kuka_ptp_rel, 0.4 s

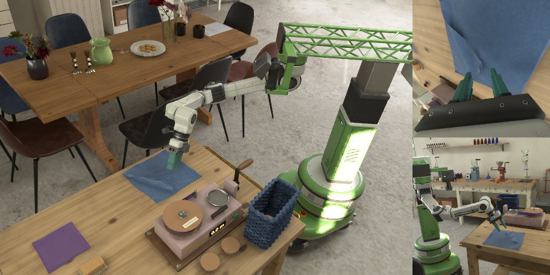R joints -7 76 -66 63 -113 74 89, 849 479 922, 20 45 -87, -37 -78 -49, 41. Torso joints 327. Camera 712 1565 1966, 0 -78 -63, -100 -4 5

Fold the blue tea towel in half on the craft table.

PTP_REL {A1 -8.05, A2 3.52, A3 -1.38, A4 -12.80, A5 -0.68, A6 5.62, A7 4.90}
GRIP(39.2)
